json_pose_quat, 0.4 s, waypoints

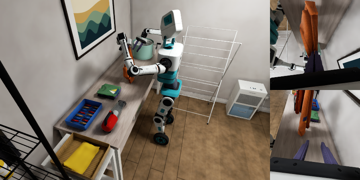R 476 -167 293, 31 67 -68, 95 -23 20, 49. L 451 132 458, 15 -74 -65, 98 19 1, 3. Base. Camera -153 1513 1111, 28 -73 -62, -94 -35 0
{"right": {"position": [0.476, -0.167, 0.293], "rotation": [0.168, -0.694, -0.597, -0.366], "gripper": 0.049}, "left": {"position": [0.451, 0.132, 0.458], "rotation": [0.324, 0.581, 0.699, -0.262], "gripper": 0.003}, "base": [0.000, 0.000, 0.000]}

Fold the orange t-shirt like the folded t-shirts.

{"right": {"position": [0.466, -0.136, 0.260], "rotation": [0.259, -0.664, -0.577, -0.398]}, "left": {"position": [0.445, 0.138, 0.464], "rotation": [0.313, 0.598, 0.688, -0.267], "gripper": 0.000}}
